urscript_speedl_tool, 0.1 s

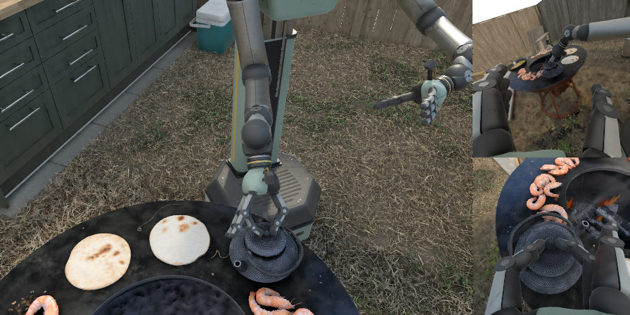R 98 736 584, 11 64 -76, -97 -8 -21, 14, tips 0 -18 143, 23 85 143, 0 14 145, -23 85 143. L 470 576 876, -83 13 -54, -46 39 80, 126, tips 0 76 145, 23 -74 147, 0 -74 147, -23 -74 147. Camera 850, 2 66 75, 100 -4 0

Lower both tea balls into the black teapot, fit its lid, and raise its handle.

speedl(in_tool([-0.012, 0.002, 0.017, 0.00, 0.00, 0.00]), a=5) # right
rq_move(255) # right
set_thumb([0.000, 0.000, 0.000]) # right
set_index([0.000, 0.000, 0.000]) # right
set_middle([0.000, 0.000, 0.000]) # right
set_ring([0.000, 0.000, 0.000]) # right
speedl(in_tool([0.000, 0.000, 0.000, 0.00, 0.00, 0.00]), a=5) # left
rq_move(0) # left
set_thumb([0.000, 0.000, 0.000]) # left
set_index([0.000, 0.000, 0.000]) # left
set_middle([0.000, 0.000, 0.000]) # left
set_ring([0.000, 0.000, 0.000]) # left
